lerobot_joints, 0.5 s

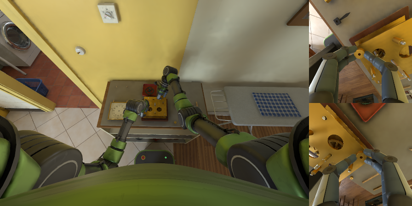R joints -12 30 59 33 -112 57, 573 -59 129, 0 0 -100, 78 -63 0, 15, tips 0 -17 145, 12 15 147, -12 15 146. L joints -20 -10 109 11 -60 162, 438 75 124, 0 0 -100, 82 -57 0, 15, tips 0 16 145, 12 -16 146, -12 -16 146. Torso joints 817. Base. Head 0 63. Camera 97 0 953, 45 0 -89, 0 -100 0
{"right_j1.pos": -12.1, "right_j2.pos": 29.6, "right_j3.pos": 58.6, "right_j4.pos": 32.7, "right_j5.pos": -112.4, "right_j6.pos": 57.1, "right_grip.pos": 12, "right_thumb_x.pos": 0.0, "right_thumb_y.pos": -17.1, "right_thumb_z.pos": 144.7, "right_index_x.pos": 11.5, "right_index_y.pos": 15.4, "right_index_z.pos": 146.6, "right_middle_x.pos": -11.5, "right_middle_y.pos": 15.3, "right_middle_z.pos": 146.3, "left_j1.pos": -19.6, "left_j2.pos": -9.9, "left_j3.pos": 108.7, "left_j4.pos": 11.1, "left_j5.pos": -60.4, "left_j6.pos": 162.5, "left_grip.pos": 12, "left_thumb_x.pos": 0.0, "left_thumb_y.pos": 16.0, "left_thumb_z.pos": 144.8, "left_index_x.pos": 11.5, "left_index_y.pos": -16.3, "left_index_z.pos": 146.1, "left_middle_x.pos": -11.5, "left_middle_y.pos": -16.3, "left_middle_z.pos": 145.6, "t1.pos": 817.1, "forward.pos": 0.0, "left.pos": 0.0, "turn_left.pos": 0.0, "pan.pos": 0.0, "tilt.pos": 63.0}

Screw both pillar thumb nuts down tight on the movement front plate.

{"right_j1.pos": -10.6, "right_j2.pos": 21.7, "right_j3.pos": 69.5, "right_j4.pos": 39.7, "right_j5.pos": -92.9, "right_j6.pos": 88.5, "right_grip.pos": 1, "right_thumb_x.pos": 0.0, "right_thumb_y.pos": -8.8, "right_thumb_z.pos": 141.6, "right_index_x.pos": 11.5, "right_index_y.pos": 7.1, "right_index_z.pos": 143.8, "right_middle_x.pos": -11.5, "right_middle_y.pos": 7.0, "right_middle_z.pos": 143.5, "left_j1.pos": -11.9, "left_j2.pos": -2.3, "left_j3.pos": 100.4, "left_j4.pos": 39.4, "left_j5.pos": -91.3, "left_j6.pos": 101.2, "left_grip.pos": 0, "left_thumb_x.pos": 0.0, "left_thumb_y.pos": 7.6, "left_thumb_z.pos": 141.8, "left_index_x.pos": 11.5, "left_index_y.pos": -8.7, "left_index_z.pos": 143.4, "left_middle_x.pos": -11.5, "left_middle_y.pos": -8.6, "left_middle_z.pos": 143.1, "t1.pos": 817.0, "forward.pos": 0.1, "left.pos": 0.1, "turn_left.pos": 0.0, "pan.pos": 0.1, "tilt.pos": 62.9}
